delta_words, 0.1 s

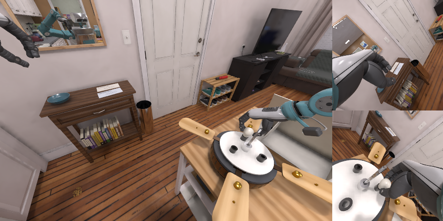R 345 356 303, 1 100 0, -65 1 76, 28, tips 14 26 124, 21 69 126, 4 68 125. L -388 79 334, -1 94 34, 5 34 -94, 26, tips 15 -26 124, 21 -68 125, 5 -68 125. Base. Head 0 39. Camera 545, 0 63 78, 100 0 0

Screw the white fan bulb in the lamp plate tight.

R right 0 cw 23 tipleft 1 close 15t501512497i499491498m500497499 L right 0 close 1t500500500i500499500m500501500 B500500500 E500500
